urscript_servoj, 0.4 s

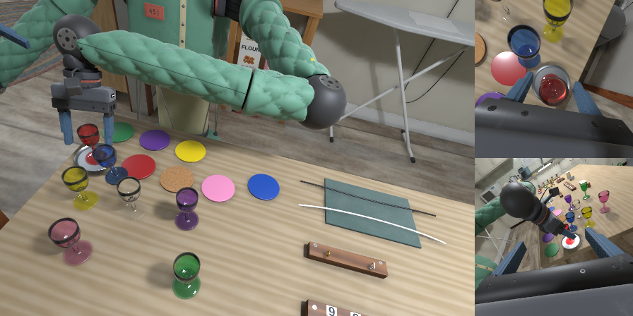R joints 25 44 1 129 -73 73 -12, 606 -233 206, 21 93 -29, 93 -28 -23, 110. L joints 85 23 -83 119 -116 99 94, 662 -74 67, 40 2 -92, 4 -100 -1, 74. Torso joints 473. Camera 1097 212 519, -70 8 -71, -4 99 14
servoj([0.4446, 0.7722, 0.0096, 2.2468, -1.2758, 1.2744, -0.2015]) # right
rq_move(0) # right
servoj([1.4878, 0.4044, -1.4442, 2.0777, -2.0168, 1.7356, 1.6411]) # left
rq_move(83) # left
set_torso([0.473])

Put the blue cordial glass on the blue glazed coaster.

servoj([0.4492, 0.7733, 0.0095, 2.2471, -1.2743, 1.2749, -0.1976]) # right
servoj([1.5550, 0.4052, -1.4299, 2.0972, -1.9308, 1.7525, 1.6558]) # left
set_torso([0.471])
